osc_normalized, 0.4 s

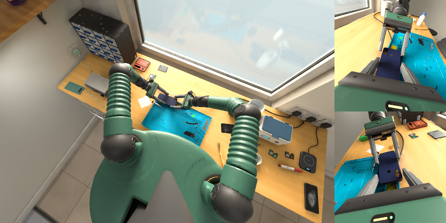R 492 150 29, -6 80 -60, 100 6 -2, 82. L 487 223 37, 5 -84 -55, -100 -6 1, 72. Camera 86 25 921, 33 15 -93, 41 -91 0

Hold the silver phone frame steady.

[0.003, -0.002, -0.005, 0.000, 0.000, 0.000, -0.29, -0.001, -0.009, 0.000, 0.011, 0.007, 0.000, -0.17]
